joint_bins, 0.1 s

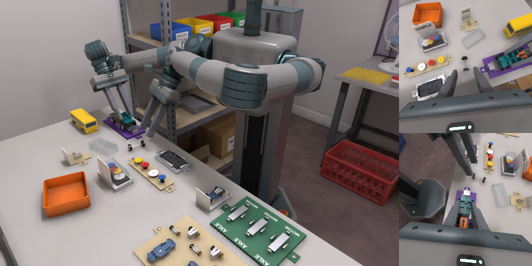R joints 48 64 -27 124 -74 88 -28, 478 -271 59, 8 57 -82, 99 -14 0, 33. L joints 102 4 -91 121 -110 88 98, 502 -123 63, 48 -17 -86, -34 -94 0, 50. Torso joints 560. Base. Camera 1085 583 589, -67 -54 -52, -63 78 0

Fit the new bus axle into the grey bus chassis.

127 128 128 128 127 127 127 52 128 128 128 128 128 128 128 100 128 128 128 128
